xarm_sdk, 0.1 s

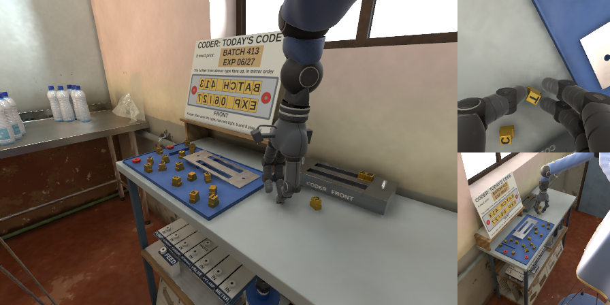R 701 -307 36, -2 12 -99, 47 88 10, 18, tips 0 -21 177, 15 20 178, -15 19 178. Base. Camera 313 -606 320, 58 73 -36, 78 -63 -2
arm.set_servo_cartesian([701.0, -306.9, 35.9, 174.5, -3.9, 152.2])
arm.set_gripper_position(100)
arm.move_thumb(0.0, -20.9, 176.6)
arm.move_index(15.2, 19.7, 178.2)
arm.move_middle(-15.2, 19.5, 178.0)
base.move(0.0, 0.0, 0.0)

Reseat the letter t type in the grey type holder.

arm.set_servo_cartesian([700.9, -306.8, 30.3, 174.4, -3.8, 152.0])
arm.set_gripper_position(77)
arm.move_thumb(0.0, -16.9, 176.6)
arm.move_index(15.2, 15.7, 178.2)
arm.move_middle(-15.2, 15.5, 178.0)
